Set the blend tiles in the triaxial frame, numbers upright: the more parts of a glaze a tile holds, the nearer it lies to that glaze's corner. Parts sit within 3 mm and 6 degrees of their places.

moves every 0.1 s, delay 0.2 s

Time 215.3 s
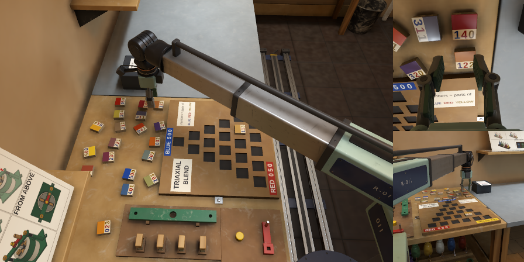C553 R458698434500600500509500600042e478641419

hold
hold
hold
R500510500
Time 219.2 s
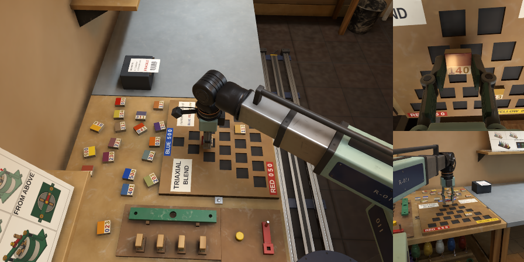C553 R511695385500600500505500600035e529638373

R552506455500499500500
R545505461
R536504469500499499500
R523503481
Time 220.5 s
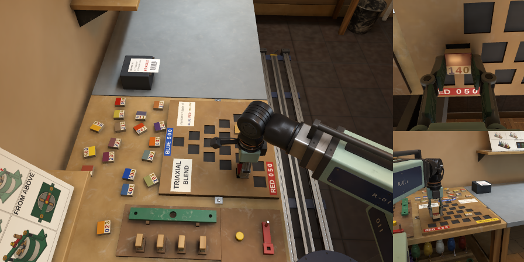C553 R536700364501600500504500600035e556643350

R500504500500500501510
R500502500500500501507
hold
hold
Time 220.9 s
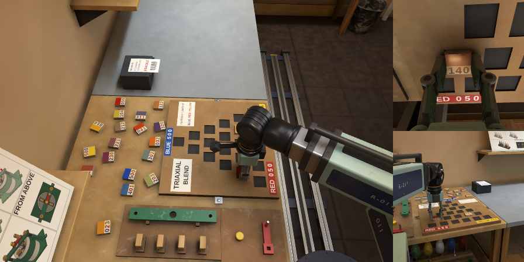C553 R536704364500600500504500600035e556645350

hold
hold
R500492500
R499484499
R496478498500502499500
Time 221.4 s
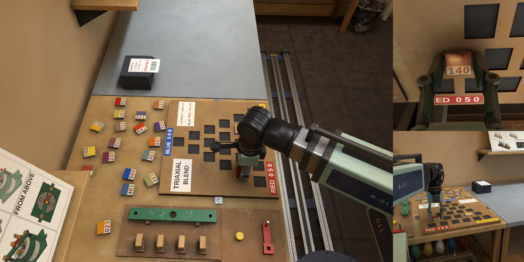C553 R536704364500600500504500600042e557646350

R489477497500505499504
R473484503500509497500
R457490509500513496500
R443496515499517495500
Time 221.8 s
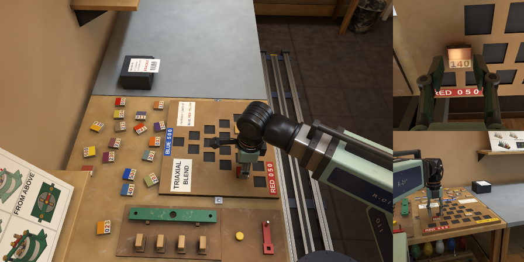C553 R535698364500600500506500600042e555641350

R435497517499520495500
R432497516498521495500
R430498513498522495500
R430498509498523495500
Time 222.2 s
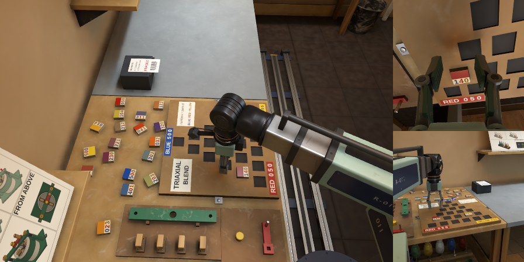C553 R518696367505600499523500597046e537639355

R430499504497523495500
R431499498497523495500
R433500492496524495500
R436500484496524495500
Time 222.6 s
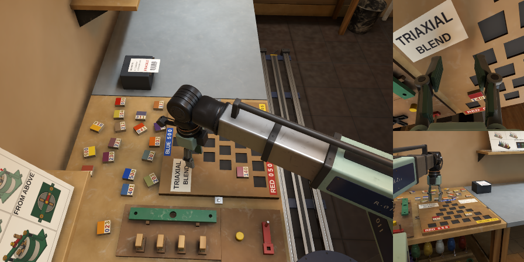C553 R495695371510599495547500588046e511638362

R439501478496524495500
R442502470495524496500
R445503463495524496500
R448503455495523497500
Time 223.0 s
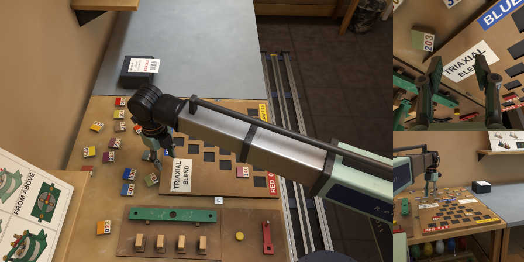C553 R474695367514598487569500572046e488639364

R451504450495523497500
R454504445494523498500
R457505442494523498500
R459505440494522498500
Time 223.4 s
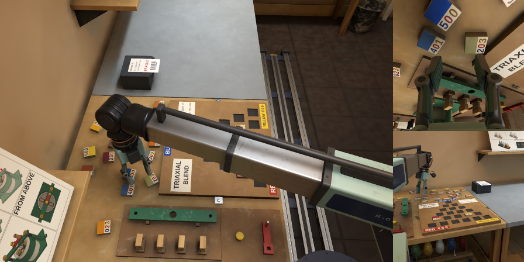C553 R456696354514597478586500551046e471641357

R462505439494521498500
R468504447495518499500
R475503457496514500500
R485501473498509500500
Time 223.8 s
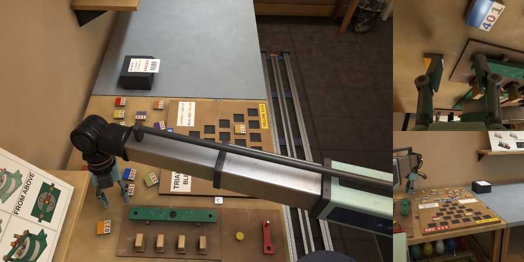C553 R442698334510595469596499528046e460643345

hold
R498500496
hold
hold
